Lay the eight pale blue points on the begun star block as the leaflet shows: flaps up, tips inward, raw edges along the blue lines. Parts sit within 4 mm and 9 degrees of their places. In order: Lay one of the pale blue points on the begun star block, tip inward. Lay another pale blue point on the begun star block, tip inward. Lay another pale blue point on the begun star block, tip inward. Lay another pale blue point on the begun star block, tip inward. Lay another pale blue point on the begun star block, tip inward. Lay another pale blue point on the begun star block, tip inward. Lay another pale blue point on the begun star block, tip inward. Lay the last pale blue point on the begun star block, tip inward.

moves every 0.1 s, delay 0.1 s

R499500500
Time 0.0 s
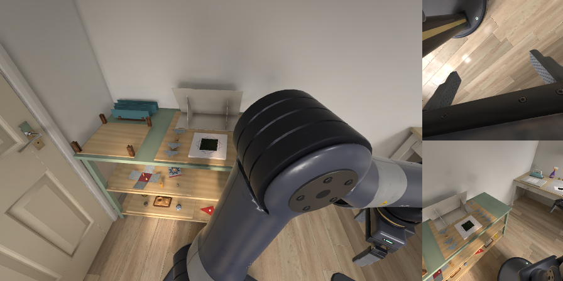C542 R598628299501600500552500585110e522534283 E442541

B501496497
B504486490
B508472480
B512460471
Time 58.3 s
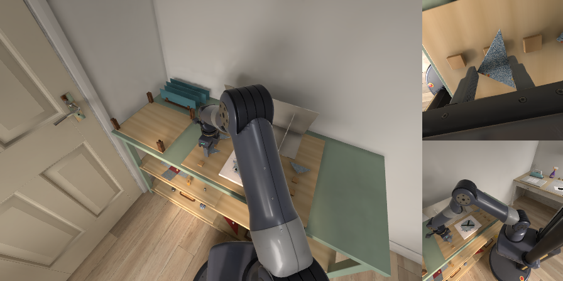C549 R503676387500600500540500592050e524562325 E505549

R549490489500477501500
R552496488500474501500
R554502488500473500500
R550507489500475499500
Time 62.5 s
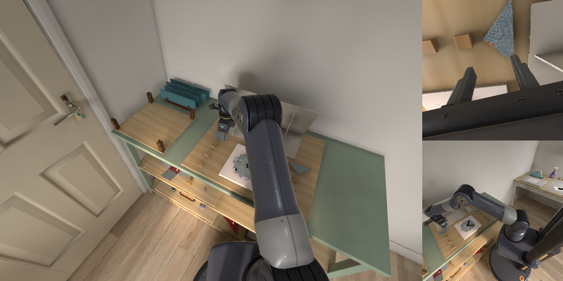C549 R517676413500600499542501591057e530583339 E505549

R493504509501506500500
R498502503
hold
hold
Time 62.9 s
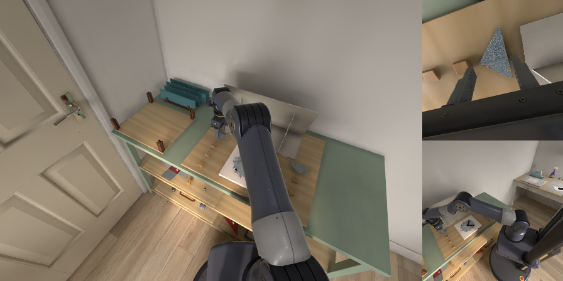C549 R514678417501600500549500587057e529587340 E505549

hold
R501505499
R501512499
R501514499
R501510499
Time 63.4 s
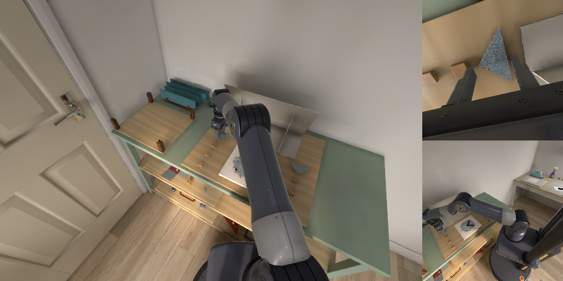C549 R514682417501600500549500587057e529589341 E505549

R501506499
R501503499
hold
R500500499
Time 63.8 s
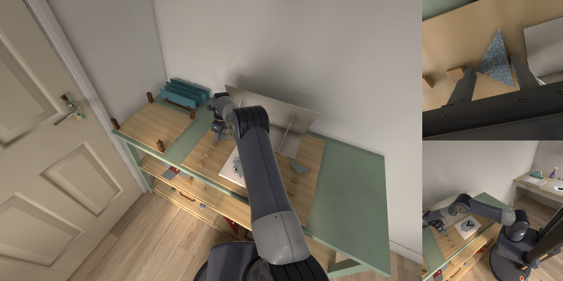C549 R514684417501600500549500587057e529590342 E505549

hold
hold
R501499499500500500491
hold
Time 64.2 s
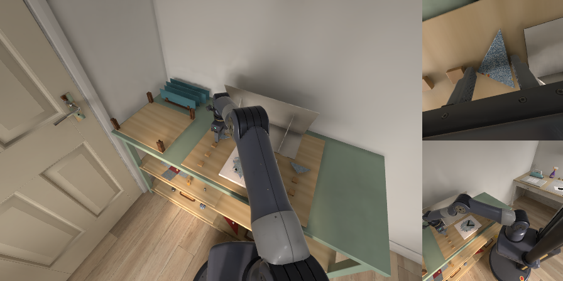C549 R514685417501600500549500587056e528590342 E505549

hold
hold
R501498499
R501493499500500501497
R501487498500501501500
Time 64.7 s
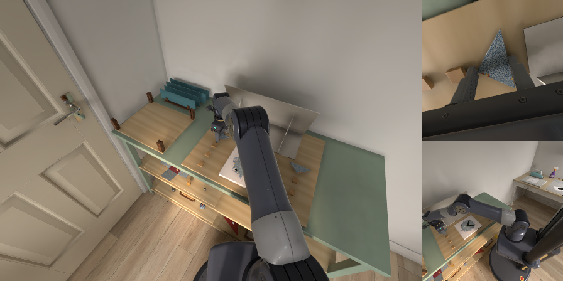C549 R514684417501600500549500587050e529590342 E505549

R503483495500505500500
R506481491500511500500
R511481483500520500500
R516483475500529500500
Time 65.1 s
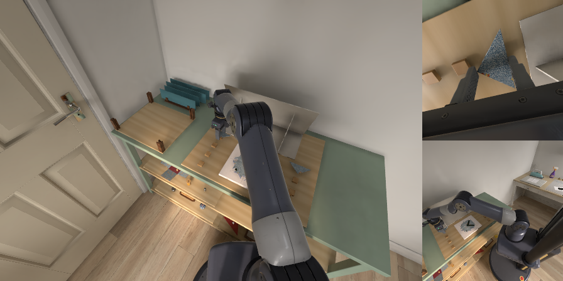C549 R515677414500600500559500581050e530581338 E505549

R520487468500537499500
R523491464500542499500
R523494463500544500500
R524496462500545500500
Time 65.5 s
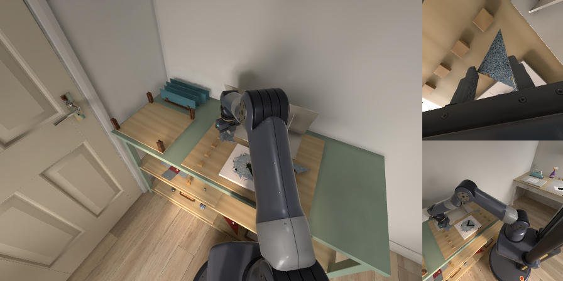C549 R524673401500600500593500536050e535565330 E505549

R523498463500545500500
R523499463500545500500
R523500463499544500500
R523501462499545500500
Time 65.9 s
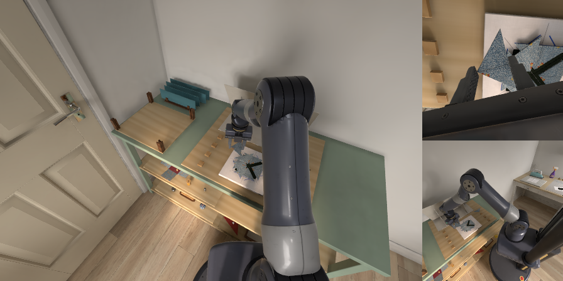C549 R534672385500600500595500470050e540555322 E505549

R523504462500545500500
R523507464500544499500
R521510467499540499500
R517512472499534500500
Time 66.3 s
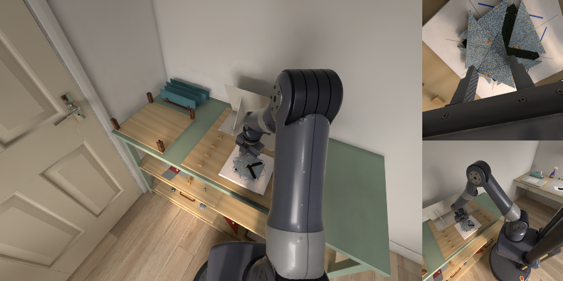C549 R544675370500600500557500418050e545550317 E505549

R512511480500524500500
R508508487500515500500
R504504493500507500500
hold
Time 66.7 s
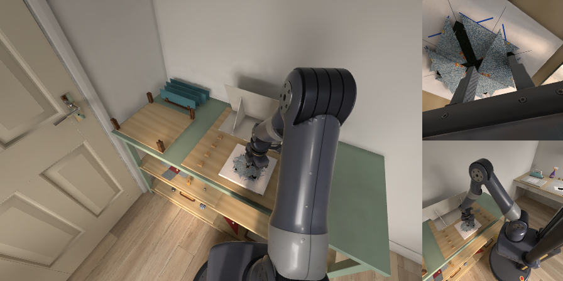C549 R549679362500600500527500404050e547550316 E505549

hold
hold
hold
R500504500
R500508500
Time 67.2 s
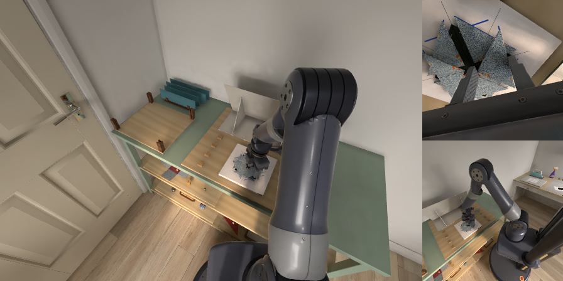C549 R549680362500600500527500404050e547550317 E505549

R500508499
R501504499
hold
R500500500
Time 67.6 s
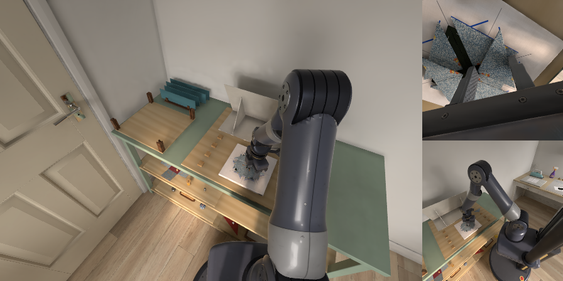C549 R549683362500600500527500404050e547552318 E505549

hold
hold
R501499499500500500507
hold
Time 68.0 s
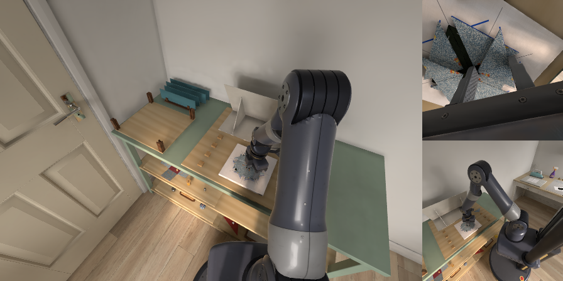C549 R549683362500600500527500404055e547552319 E505549

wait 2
R500499499
R500495499
R501490499500501500500
R507486500500503500500
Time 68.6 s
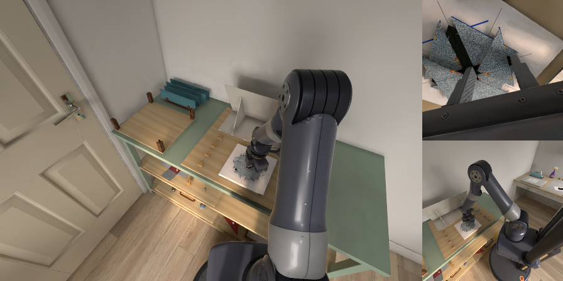C549 R549681362500600500527500404057e547551317 E505549

R515484501500506500500
R529485502500512500500
R543486503500517500500
R554491504500522500500
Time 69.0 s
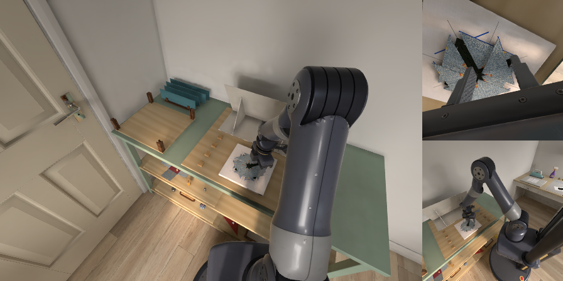C549 R558675363500600500514500401057e554548313 E505549

R559495505500525500500
R563500504500526499500
R561504504500525499500
R557508504500523499500
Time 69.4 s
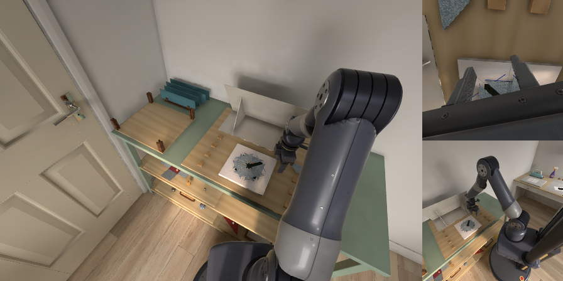C549 R584674366500600500477500403057e567552314 E505549

R549510504500520500500
R533509503500514500500
R520507501500509499500
R509504500500504499500
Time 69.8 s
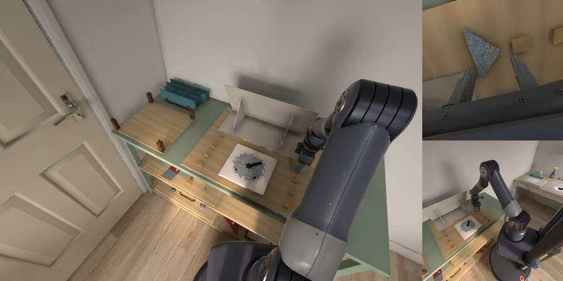C549 R602678367499600500453499412057e576558316 E505549

hold
hold
hold
hold
hold
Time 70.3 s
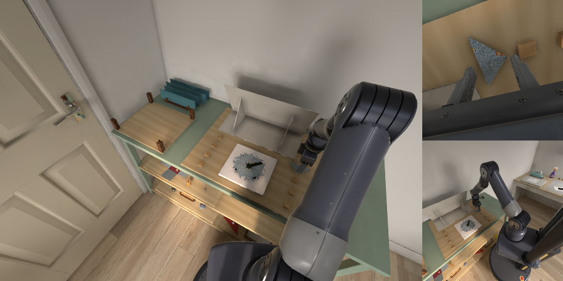C549 R603678367500600500451500413057e577558317 E505549

R499499499
hold
R499499500
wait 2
R499506499
R499512499
